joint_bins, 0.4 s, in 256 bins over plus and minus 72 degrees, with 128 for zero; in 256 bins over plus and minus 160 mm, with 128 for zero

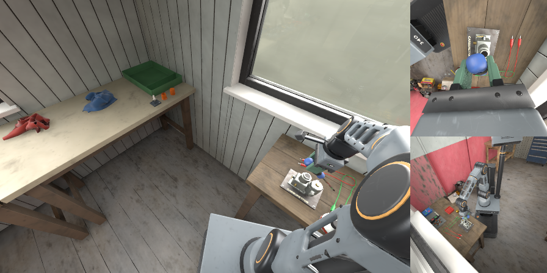R joints 27 -1 123 7 55 74, 376 -141 993, 8 7 -99, 96 -25 7, 32. Torso joints 451. Base. Head 12 49. Camera 16 183 1476, 64 14 -75, 21 -98 0

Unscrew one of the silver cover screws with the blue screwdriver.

169 130 131 177 145 101 1 128 128 128 128 128 128
